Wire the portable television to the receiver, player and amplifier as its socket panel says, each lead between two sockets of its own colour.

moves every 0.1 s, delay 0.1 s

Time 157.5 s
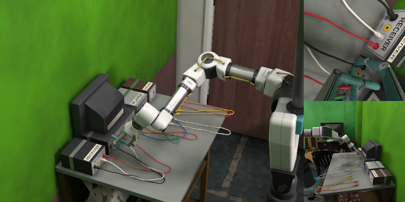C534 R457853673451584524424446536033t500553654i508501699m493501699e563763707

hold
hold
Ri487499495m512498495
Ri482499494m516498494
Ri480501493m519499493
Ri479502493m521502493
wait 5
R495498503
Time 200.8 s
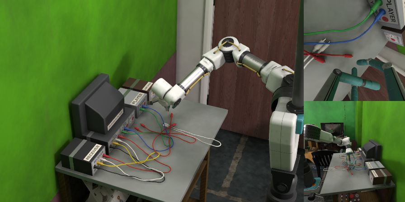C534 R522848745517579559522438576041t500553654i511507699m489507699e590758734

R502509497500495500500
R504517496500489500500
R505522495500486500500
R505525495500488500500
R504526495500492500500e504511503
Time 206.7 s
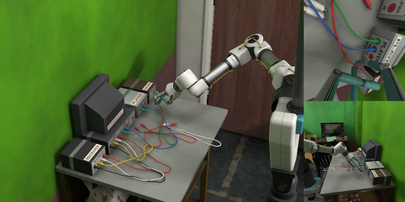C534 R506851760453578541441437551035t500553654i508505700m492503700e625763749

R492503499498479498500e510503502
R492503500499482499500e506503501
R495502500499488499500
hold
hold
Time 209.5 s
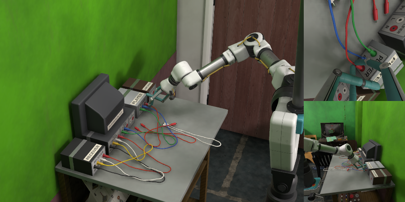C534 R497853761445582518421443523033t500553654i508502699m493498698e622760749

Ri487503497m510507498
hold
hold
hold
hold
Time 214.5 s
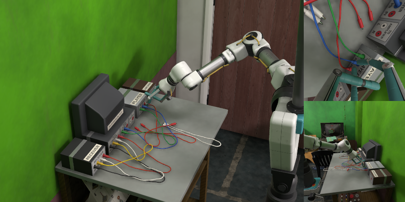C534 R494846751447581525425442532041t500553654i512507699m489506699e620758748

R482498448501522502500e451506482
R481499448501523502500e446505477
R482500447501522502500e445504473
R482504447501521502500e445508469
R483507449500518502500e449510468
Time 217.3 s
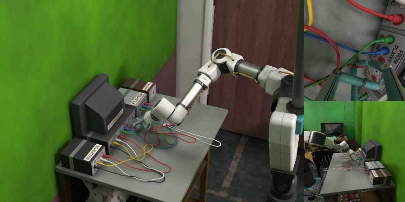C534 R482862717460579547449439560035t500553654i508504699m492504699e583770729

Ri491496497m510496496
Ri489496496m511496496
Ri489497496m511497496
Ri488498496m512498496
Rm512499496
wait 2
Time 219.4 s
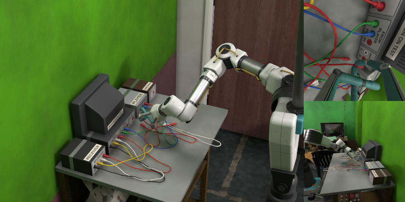C534 R488848722454568558458426553034t500553654i508504700m492504699e588766733

R519496539501519500500e507501505
R519496539500519500500e506500504
R518497540499518499500e509500506
R517497541498517499500e511500507
R517498542498516499500e511500507
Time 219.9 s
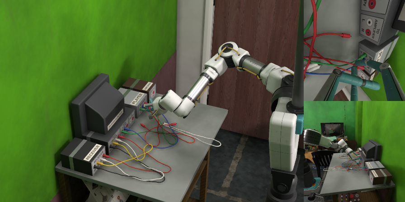C534 R497847739471568568474426562032t500553654i506503699m494503699e591766735

R517498542498516499500e510500506
R517498542498515499500e510500506
R518498542498512500500e514500508
R519498542498509500500e518500510
R520499543e522500512
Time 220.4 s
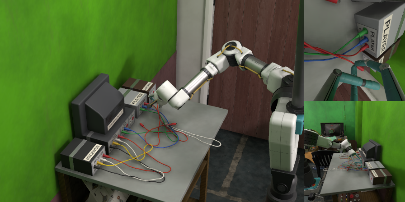C534 R506847758488570570488429569032t500553654i506504699m494503699e596765738

R521500543499503500500e526500513
R521501543499501500500e528500513
R521500543498500500500e527500512
R521500542e527500511
R521500542498499499500
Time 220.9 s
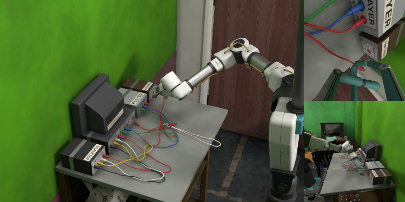C534 R515847777491572569491431572032t500553654i506504699m494502699e607765744

R519501538
R516500531498497500500
R511500519498491500500
R507500509498485500500
R503500500499481500500
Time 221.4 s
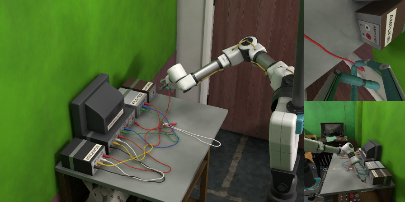C534 R522848792489575566488433574032t500553654i506504699m494502699e617765747

R501501496499479500500e526497506
R499500493499478499500e525497505
R498500492498478499500
R498500492498478499500
R498501493498479499500
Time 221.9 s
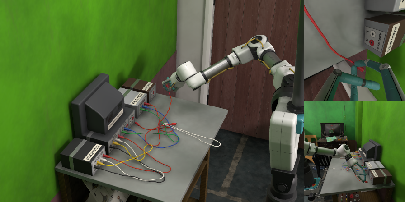C534 R521849791471576558466435568032t500553654i506504699m494502699e629764750

R497500493498478499500
R497501493498478499500
R496501495498478499500
R495501496499478499500
R494502497499478499500e504495501
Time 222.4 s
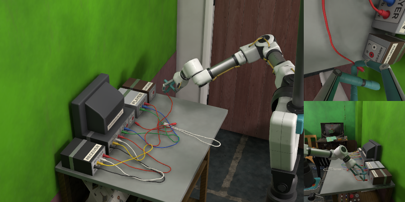C534 R518851787456578544444438555032t500553654i506504699m494502699e638764751

R493503497499479499500e502494500
R493503499499480498500e496496500
R493503499499482498500e497498499
R495502499499487499500e494501500
hold
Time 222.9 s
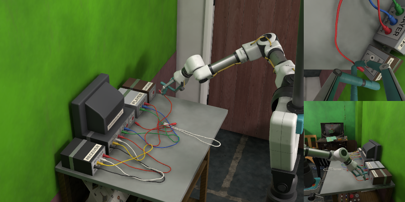C534 R515852786447580528429440537032t500553654i506504699m494502699e639762751

hold
hold
hold
hold
hold
hold
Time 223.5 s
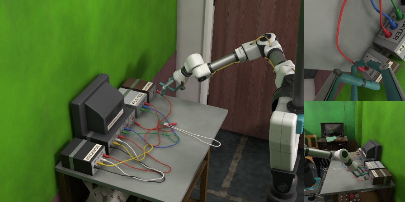C534 R514853786446580524427440533032t500553654i506504699m494502699e639762751

R501498498
hold
hold
R500498498
hold
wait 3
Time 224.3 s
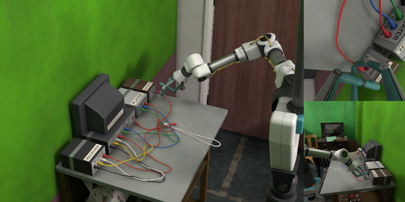C534 R514853786445580524427440533032t500553654i506504699m494502699e639762751

hold
R502498493
R504498487
R507500479501500501500
R509504474
R507513477501500502500
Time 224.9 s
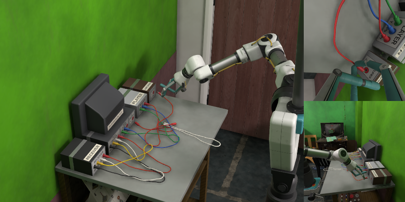C534 R515853781445580525427440532032t500553654i506504699m494502699e640763751

R505520484
R503521492
R501516496500499501500
R501509498
hold
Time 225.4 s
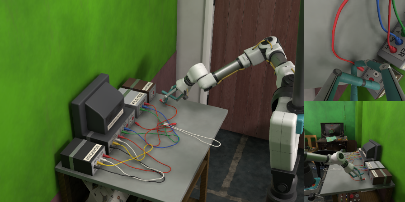C534 R516860777444579525428439532031t500553654i505504699m494502699e642767751

hold
hold
hold
Ri507502501m493504502
hold
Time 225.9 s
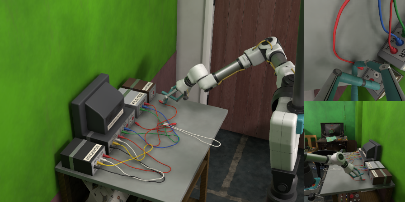C534 R516861776443579525428438531030t500553654i505504699m496503698e642768751

Ri506502501
Ri506502501m497501500
Ri502501500
Ri501500500
Ri498499500
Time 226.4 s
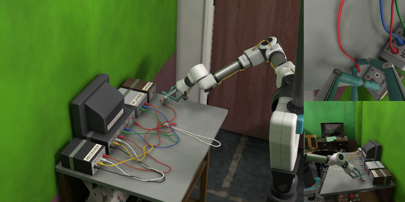C534 R517861777444579524428438531041t500553654i513507700m489506699e642768751

hold
Ri499500500
hold
hold
R500498498500507500500
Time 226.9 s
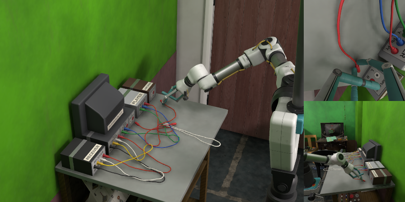C534 R516861777443579524428438531040t500553654i512507700m489506699e642768751

R499498497500514500500
R497498496500519500500
R496497496501521500500e481505499
R497498496501521500500e479503498
R497497495501521501500e478502498
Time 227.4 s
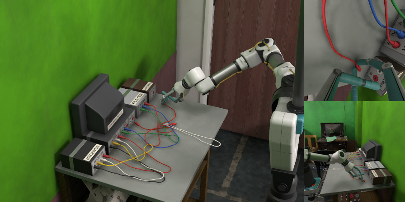C534 R516861777449579534435439545040t500553654i512507700m489506699e638769751

R496498495500521501500
R496499495500521500500
R495499497500521500500
R496499496501521500500
R496500497501517500500
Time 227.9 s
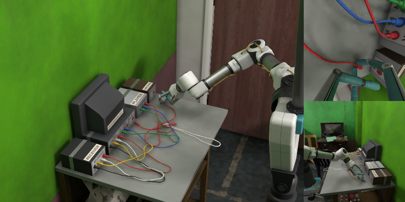C534 R515861776463579549454438564040t500553654i512507700m489506699e628770750

R496500498500512500500
hold
hold
R500499499
hold
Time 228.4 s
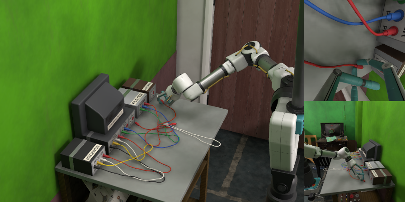C534 R514862776470579554463438569040t500553654i512507700m489506699e621772748

hold
hold
hold
Ri493496498m507496499
hold
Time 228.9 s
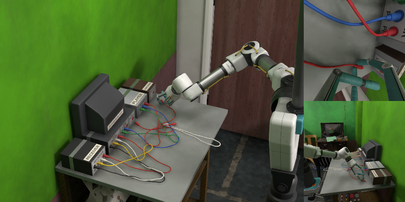C534 R514862776470579554463438569040t500553654i512507700m489506699e621772748

Ri493496499m507496499
Ri493496499m508496498
Ri492497498m509495496
Ri490497497m510496496
Ri489497496m511496496
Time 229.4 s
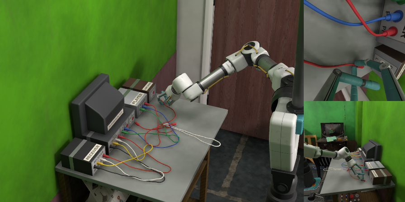C534 R514861776470579554463438569033t500553654i507503700m493503699e621772748

R501499499i488498496m511498496
Rm512498496
Ri488499496m512499496
hold
hold
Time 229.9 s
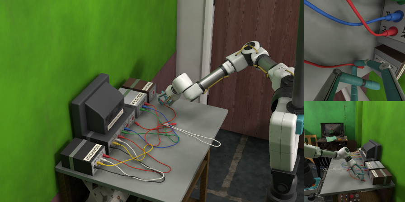C534 R514862776470579554463438569033t500553654i507503699m493503699e621772748

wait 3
R500498500
R500497500
R500495499
R501491499500498500500
R502487499500496500500
R503485501500490500500
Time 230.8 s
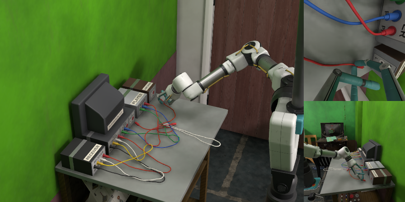C534 R514860776470579554462438569033t500553654i507504699m493503699e621771748

R504485503500485499500e522491505
R505487505500481499500e526491505
R506488507500480499500e529492505
R507491508500480500500e528494504
R506492509499480500500
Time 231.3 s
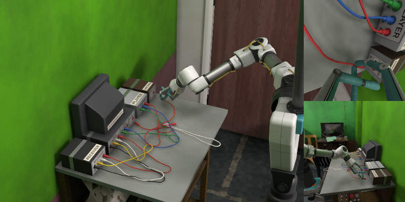C534 R515855778459579545446439558033t500553654i507504699m493503699e630768750

R505493510499480500500
R505494512499479499500
R502495513499479499500
R499495514500480500500
R496497513500485500500
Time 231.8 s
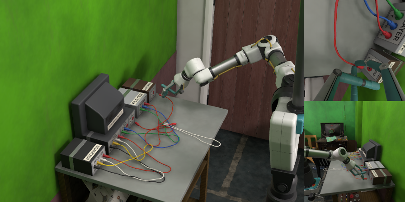C534 R516853782449580530431441541033t500553654i507504699m493503699e640765751

R495497511500491500500
R495498506
hold
hold
hold
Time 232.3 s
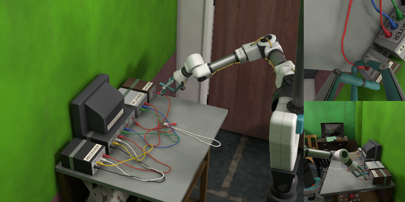C534 R514853786446580524427441533033t500553654i507504699m493503699e639764751

hold
R498498500500498499500
R495498502499497497500
R492497503499496496500
R491497503499496496500
R492497502e483493498
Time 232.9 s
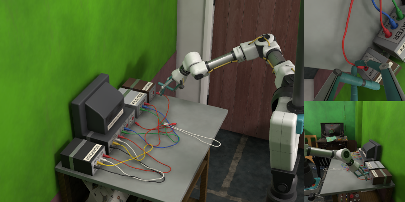C534 R512853787447582521424443531033t500553654i507504699m493503699e637763751

R494498501e488495498
R496499500500499500500
R497498501
hold
R498498499500500500500
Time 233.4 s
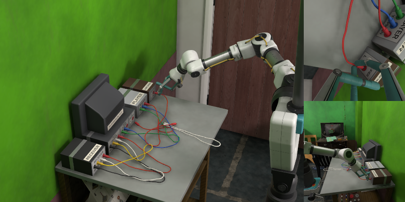C534 R510853788448583520422444530033t500553654i507503699m493502699e632761750

hold
hold
hold
R497498499
R495497499
hold
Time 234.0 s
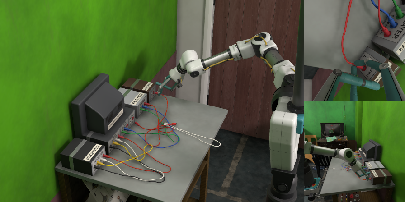C534 R510853788448583520422445530032t500553654i507502699m493501699e632761750

Ri488501497m511502497
Ri488502497
Rm510504497
hold
hold
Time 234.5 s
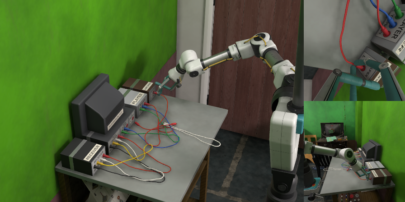C534 R509853788448583520422445530032t500553654i507501699m494500698e631761750

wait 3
Ri488499495m512500496
Ri485500494m517501494
Ri481500493m520502493
Ri480502493m520502493
Rm520502493
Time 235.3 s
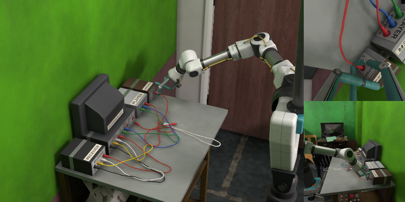C534 R509853788448583520422445530032t500553654i507500698m494499697e631761750

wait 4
R493497501
R487496504
R482495505
R480493505i480505494m519505494
R483493503i481510496m516510497
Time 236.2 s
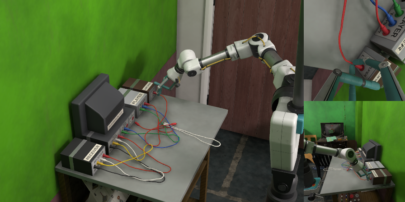C534 R507853789449584519422445530034t500553654i508495697m495494696e628761750

R487494502i479510495m519510495
R495495500
R502497498
R506499496
R508500495
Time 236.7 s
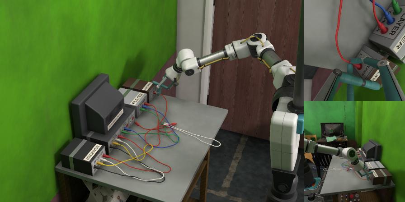C534 R506852789449584519422446530037t500553654i508492696m495491695e627761749

R506499496
hold
R501498498
hold
hold
